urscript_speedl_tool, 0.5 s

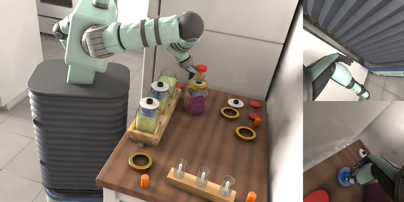R 245 667 1151, 0 100 0, 97 0 -23, 4, tips 13 28 105, 13 52 105, 5 37 62. L -207 1008 1489, 0 100 0, -68 0 73, 81, tips 13 10 103, 18 -89 104, 3 -89 105. Base. Camera 1521, 4 55 84, 100 -8 0

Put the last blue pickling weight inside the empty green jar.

speedl(in_tool([-0.053, -0.062, -0.182, 0.00, 0.01, 0.58]), a=5) # right
rq_move(255) # right
set_thumb([0.000, 0.008, -0.003]) # right
set_index([0.001, -0.008, -0.002]) # right
set_middle([0.000, 0.000, -0.008]) # right
speedl(in_tool([0.000, 0.000, 0.000, 0.00, 0.00, 0.00]), a=5) # left
rq_move(0) # left
set_thumb([0.000, 0.000, 0.000]) # left
set_index([0.000, 0.000, 0.000]) # left
set_middle([0.000, 0.000, 0.000]) # left
set_base([0.000, 0.000, 0.000])
